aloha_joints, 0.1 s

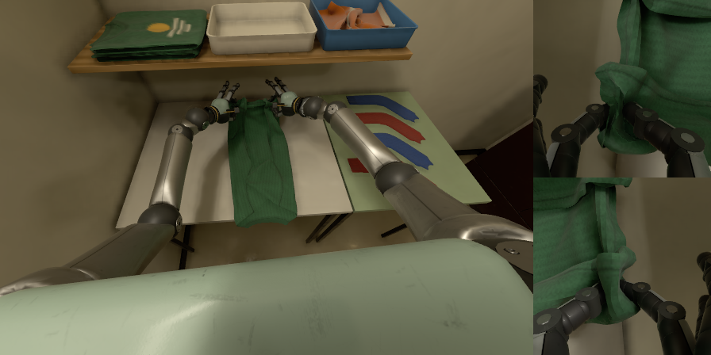R joints 44 25 -38 67 -30 -11 61, 819 -110 934, 75 53 -39, 48 -4 87, 0, tips 0 -18 142, 23 78 145, 0 -1 145, -23 86 142. L joints 34 2 -7 68 -34 -30 30, 812 51 930, 76 -51 -40, -48 -4 -88, 0, tips 0 9 143, 23 -78 145, 0 -8 147, -23 -89 140. Torso joints 745. Base. Head -6 59. Camera 124 -8 1456, 51 -6 -86, -11 -99 0
[0.595, 0.041, -0.123, 1.186, -0.598, -0.524, 0.517, 0.00, 0.000, 0.009, 0.143, 0.023, -0.078, 0.145, 0.000, -0.008, 0.147, -0.023, -0.089, 0.140, 0.777, 0.439, -0.667, 1.174, -0.518, -0.186, 1.062, 0.00, 0.000, -0.018, 0.142, 0.023, 0.078, 0.145, 0.000, -0.001, 0.145, -0.023, 0.086, 0.142, 0.745, 0.000, 0.000, 0.000, -0.110, 1.026]

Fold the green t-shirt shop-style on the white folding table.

[0.581, 0.042, -0.123, 1.213, -0.597, -0.528, 0.518, 0.00, 0.000, -0.020, 0.124, 0.023, -0.078, 0.145, 0.000, 0.038, 0.109, -0.023, -0.089, 0.140, 0.764, 0.449, -0.663, 1.202, -0.511, -0.193, 1.063, 0.00, 0.000, 0.009, 0.128, 0.023, 0.078, 0.145, 0.000, -0.040, 0.109, -0.023, 0.087, 0.142, 0.745, 0.000, 0.000, 0.000, -0.110, 1.026]
